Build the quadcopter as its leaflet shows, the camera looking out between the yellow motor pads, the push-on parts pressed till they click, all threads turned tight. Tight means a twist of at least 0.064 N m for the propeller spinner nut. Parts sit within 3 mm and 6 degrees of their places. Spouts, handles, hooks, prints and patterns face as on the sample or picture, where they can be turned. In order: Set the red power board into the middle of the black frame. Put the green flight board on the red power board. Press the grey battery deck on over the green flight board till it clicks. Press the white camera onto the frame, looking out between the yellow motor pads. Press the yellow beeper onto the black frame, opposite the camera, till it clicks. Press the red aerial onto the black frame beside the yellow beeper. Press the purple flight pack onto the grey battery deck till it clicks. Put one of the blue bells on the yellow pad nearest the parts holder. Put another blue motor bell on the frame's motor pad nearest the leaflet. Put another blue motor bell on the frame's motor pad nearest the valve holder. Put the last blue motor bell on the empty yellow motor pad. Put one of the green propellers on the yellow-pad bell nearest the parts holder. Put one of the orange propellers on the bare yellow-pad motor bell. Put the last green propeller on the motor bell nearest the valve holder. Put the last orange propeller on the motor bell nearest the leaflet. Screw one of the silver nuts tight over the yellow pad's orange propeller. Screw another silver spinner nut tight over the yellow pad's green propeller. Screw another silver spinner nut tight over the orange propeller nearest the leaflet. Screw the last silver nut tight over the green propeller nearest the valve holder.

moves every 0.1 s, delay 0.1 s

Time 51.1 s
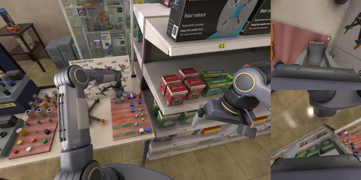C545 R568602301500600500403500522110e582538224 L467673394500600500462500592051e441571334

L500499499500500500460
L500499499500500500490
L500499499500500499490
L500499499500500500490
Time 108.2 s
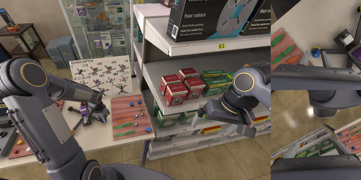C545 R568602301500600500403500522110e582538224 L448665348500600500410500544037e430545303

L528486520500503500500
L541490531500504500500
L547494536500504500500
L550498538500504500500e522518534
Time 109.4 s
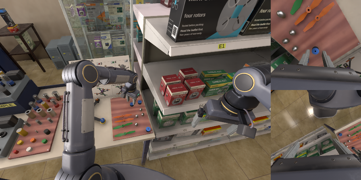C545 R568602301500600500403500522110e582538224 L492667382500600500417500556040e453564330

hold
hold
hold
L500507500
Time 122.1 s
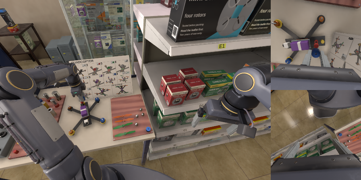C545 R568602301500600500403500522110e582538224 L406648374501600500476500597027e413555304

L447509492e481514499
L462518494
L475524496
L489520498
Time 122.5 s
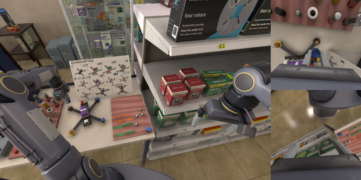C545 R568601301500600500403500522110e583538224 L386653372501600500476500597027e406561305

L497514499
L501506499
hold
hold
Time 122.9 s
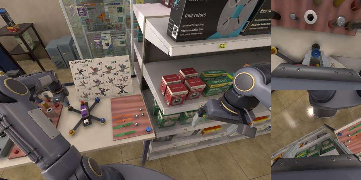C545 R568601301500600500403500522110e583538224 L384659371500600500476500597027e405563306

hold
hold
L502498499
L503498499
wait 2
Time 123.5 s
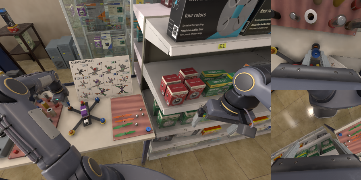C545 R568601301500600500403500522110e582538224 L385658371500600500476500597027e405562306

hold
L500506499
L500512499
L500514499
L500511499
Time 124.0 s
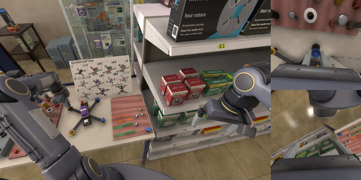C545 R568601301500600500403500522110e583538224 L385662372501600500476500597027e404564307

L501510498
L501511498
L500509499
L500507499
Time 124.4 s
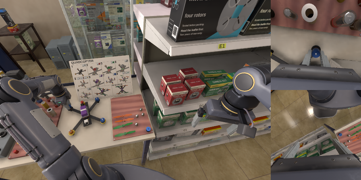C545 R568601301500600500403500522110e583538224 L385667371500600500476500597027e404566308

hold
hold
hold
L500499499500500501510
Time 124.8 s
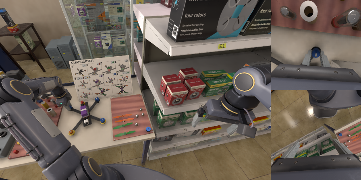C545 R568601301500600500403500522110e583538224 L385668371500600500476500597027e403567309

hold
hold
hold
hold
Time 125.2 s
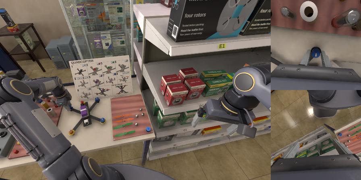C545 R568601301500600500403500522110e583538224 L385668371500600500476500597037e404566309

hold
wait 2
L502488499
L503475499500500500503
L511464496
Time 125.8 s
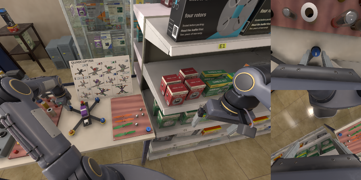C545 R568601301500600500403500522110e583538224 L386662371500600500476500597037e405564307

L520460494
L533466490
L544475487
L554485484
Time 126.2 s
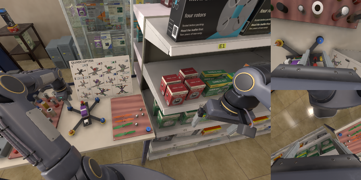C545 R568601301500600500403500522110e583538224 L398650368500600500476500597040e412554300

L559493482
L562500481
L561503482
L562504482
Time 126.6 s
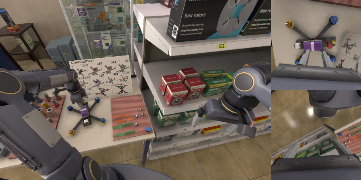C545 R568601301500600500403500522110e582538225 L423649361499600500476500597040e418547296

L561504482
L561504482
L562505482500501499500
L560505482e510500511
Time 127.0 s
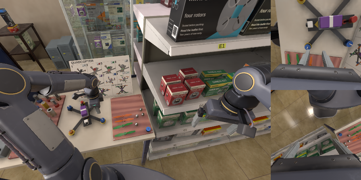C545 R568602301500600500403500522110e582538224 L449651354499600500477500597040e424545297

L561504482e512502514
L561504482
L563504482
L561504482
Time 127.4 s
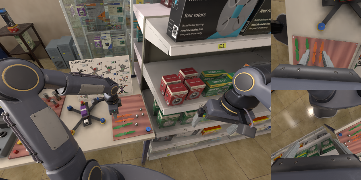C545 R568601301500600500403500522110e582538224 L475653347500600500477500597040e431546305

L560505483
L561506482
L559507483
L557511483
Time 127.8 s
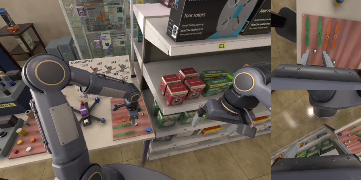C545 R568601301500600500403500522110e582538224 L500656340499600500477500597040e445548314

L551515485
L539519488
L526521491
L513517495
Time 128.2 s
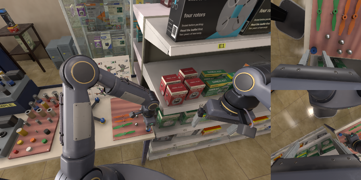C545 R568602301500600500403500522110e582538224 L518664335499600500477500597040e461554321

L505511498
L500506499
hold
hold
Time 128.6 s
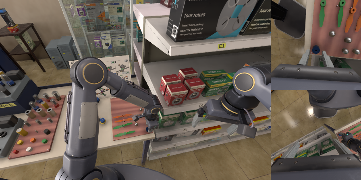C545 R568602301500600500403500522110e582538224 L519667334500600500477500597040e463555322

L499499500
L499500500
L499507499
L499513499
L500514499
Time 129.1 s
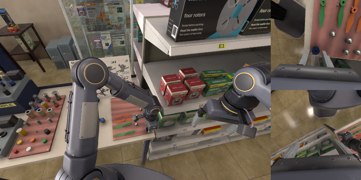C545 R568602301500600500403500522110e582538224 L519670334500600500477500597040e465556323

L500509499
L499504499
hold
hold
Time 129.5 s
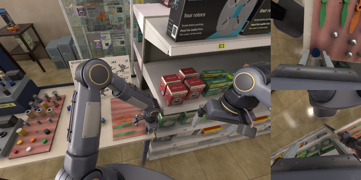C545 R568602301500600500403500522110e582538224 L519673334500600500477500597040e466558324

L500500499500501500460
hold
hold
L499499500
hold
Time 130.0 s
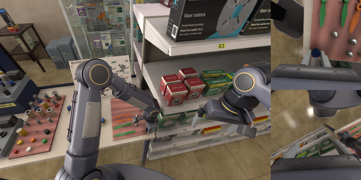C545 R568602301500600500403500522110e582538224 L519673334500600500478500598027e466558324

hold
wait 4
L498500499
hold
hold
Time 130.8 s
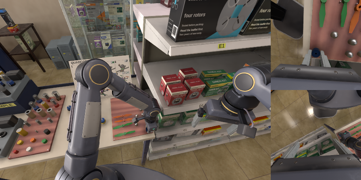C545 R568602301500600500403500522110e582538224 L519673334500600500478500598027e466558324

hold
L496488500
L490477501e481489492
L473473505500499500500e467485488
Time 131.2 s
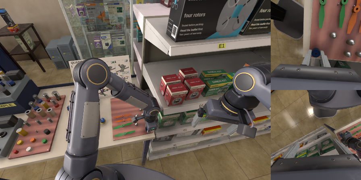C545 R568602301500600500403500522110e582538224 L517668335500600500478500598027e462555322

L457476509500497500500e458484484
L443480513500497500500e452485480
L437486513500497500500e453487478
L434490513500497500500
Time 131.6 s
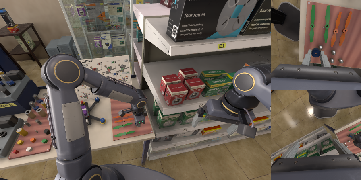C545 R568602301500600500403500522110e582538224 L495660340500600500474500597027e443549314

L434492511500497500500
L434493507500497501500
L433493503500497501500
L434493499500496501500
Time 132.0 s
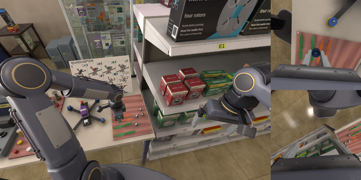C545 R568602301500600500403500522110e582538224 L467657343500600500470500595027e428545301

L434493494500496501500
L435493490500497500500
L436494486500497500500
L437494482500497501500
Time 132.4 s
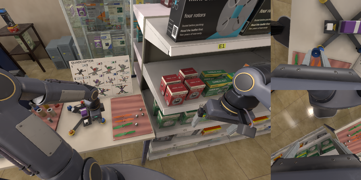C545 R568602301500600500403500522110e582538225 L440655340501600500465500594027e423541287

L436494480500497501500
L438497480500498500500
L441500480500498500500
L451505483
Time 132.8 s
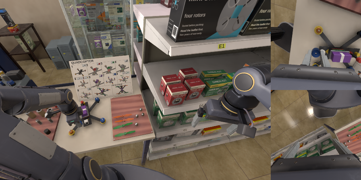C545 R568602301500600500403500522110e582538225 L414654332501600500461500592027e423539278

L464509488500499501500
L480512494
L493511497
L499506499
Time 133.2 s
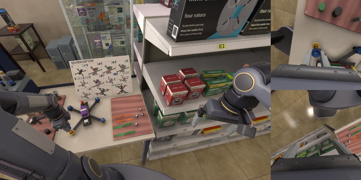C545 R568602301500600500403500522110e582538225 L404658328500600500460500592027e421540280

L501502499
hold
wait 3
L501499500
hold
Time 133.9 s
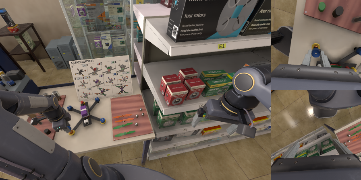C545 R568602301500600500403500522110e582538225 L404659328500600500460500592027e420541280

hold
hold
L501506499
L501512499
L500513499
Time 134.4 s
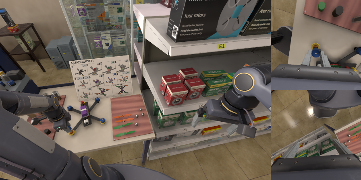C545 R568602301500600500403500522110e582538225 L404661328500600500460500592027e419542282

L500512499
L500511499
L500511499
L500509499
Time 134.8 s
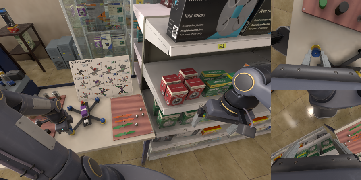C545 R568602301500600500403500522110e582538225 L404666328500600500460500592027e417544286

L500507499
hold
hold
L501500499500500500510
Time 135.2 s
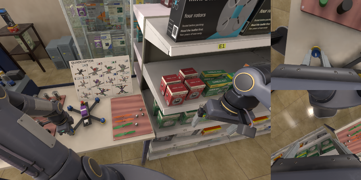C545 R568602301500600500403500522110e582538225 L404669328500600500460500592027e416544287

hold
hold
L500500499
hold
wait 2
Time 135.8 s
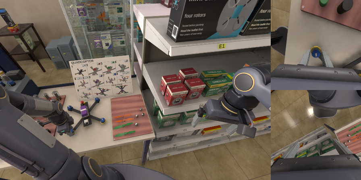C545 R568602301500600500403500522110e582538225 L404669328500600500460500592037e416545287

hold
L502489500
L506479502501500500491
L517476507501501500500
L530480512
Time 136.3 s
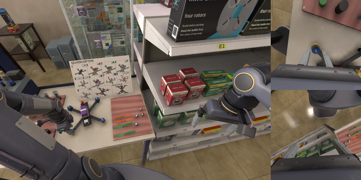C545 R568602301500600500403500522110e582538225 L407662330500600501460499592033e419542283

L543487519499502500500
L552493523
L558498523500501500500
L560499518501501500500
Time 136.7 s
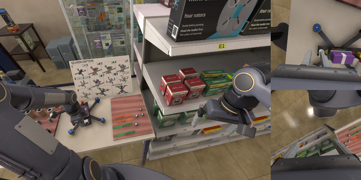C545 R568602301500600500403500522110e582538224 L427659339500600500462500593028e422542287

L562500512
L562500507500502499500
L562500500e510505522
L560501495500501500500e513505522
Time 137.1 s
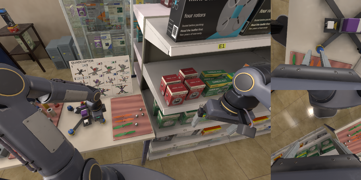C545 R568602301500600500403500522110e582538224 L453659342500600500464500593028e426543296

L556506493500501500500
L548512494
L534518496500501499500
L521521497
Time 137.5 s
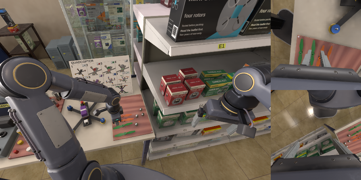C545 R568602301500600500403500522110e582538224 L473663340499600500466500594028e433547307

L511519497500502499500
L504512498
L500505499
L500501499
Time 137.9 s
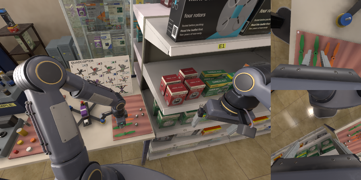C545 R568602301500600500403500522110e582538224 L477669340500600500468500595028e436549313

hold
hold
L499506500
L499512500
L500512499
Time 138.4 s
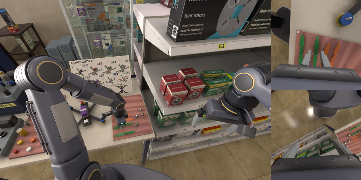C545 R568602301500600500403500522110e582538224 L476671340500600500468500595028e437551315

L500508499
hold
hold
hold
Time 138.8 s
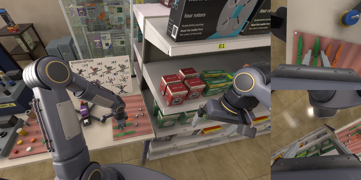C545 R568602301500600500403500522110e582538224 L477674340500600500468500595028e438552316

L500499499501500500497
L500500499501500500496
hold
L499500499500500500497
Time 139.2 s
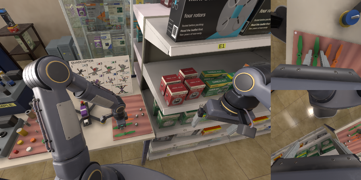C545 R568602301500600500403500522110e582538224 L477675340500600501468500595024e439551316

hold
L500499499500500500497
hold
L500499500500500500497
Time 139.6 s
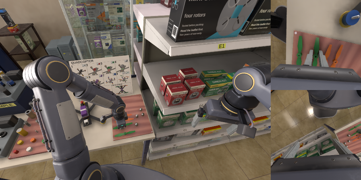C545 R568602301500600500403500522110e582538224 L477674340500600500468500595018e439551316

hold
L500500499500500500497
hold
hold
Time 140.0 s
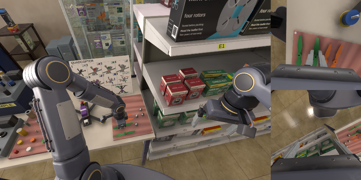C545 R568602301500600500403500522110e582538224 L477674340500600500468500595014e439551316

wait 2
L499488499
L497477500500499500500
L493470501
L487471501500498500500
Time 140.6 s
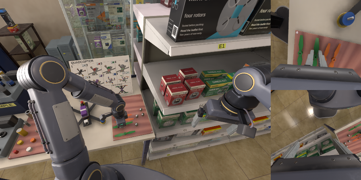C545 R568602301500600500403500522110e582538224 L476668340500600500467500594014e435548310

L480474503
L474477504500498500500
L466483506500498501500
L460487507500498501500
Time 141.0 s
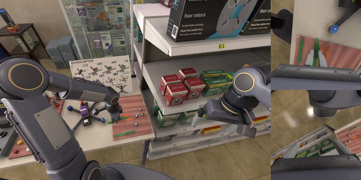C545 R568602301500600500403500522110e582538225 L465657342500600500464500593014e429544299

L456491507499498500500
L456496507500497500500
L465503505
L476509503500498501500
